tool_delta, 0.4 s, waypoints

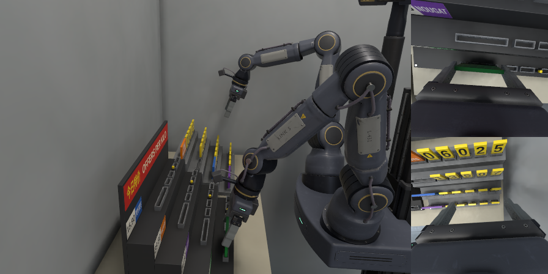R 102 366 1405, -34 94 3, 8 0 100, 110. L 68 541 781, -33 94 3, 8 0 100, 99. Base. Camera 620, 1 33 94, 100 -2 0

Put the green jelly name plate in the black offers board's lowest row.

R500500500500499500500 L497500509500500500492 B500500500
